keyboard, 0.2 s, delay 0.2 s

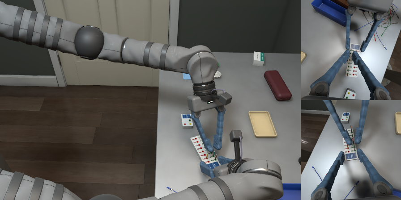R 177 757 495, -20 74 64, 95 0 30, 44. L 178 729 543, 17 83 -53, -95 0 -32, 8. Camera 779, -1 70 71, 100 1 0

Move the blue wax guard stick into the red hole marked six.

R> x10 L> f1
